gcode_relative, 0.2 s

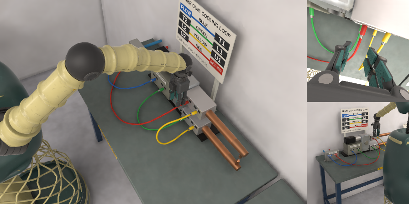R 804 -334 245, -2 0 -100, -1 -100 0, 42. Camera 228 -1034 1321, 34 54 -78, 85 -52 1

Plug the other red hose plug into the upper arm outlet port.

G91 G1 X-28.5 Y0.6 Z25.4
